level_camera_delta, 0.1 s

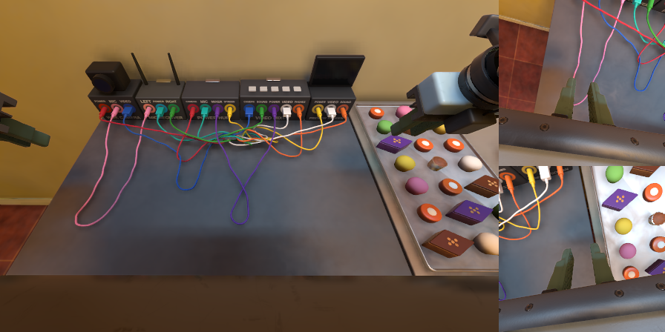R 289 262 265, -1 94 35, 100 1 0, 26. L -356 243 223, 0 94 35, 100 0 1, 19. Base. Head 0 55. Camera 429, 0 82 57, 100 0 0

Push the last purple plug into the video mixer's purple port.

R542488468499500500500 L500500500500500500500 B500500500 E500500
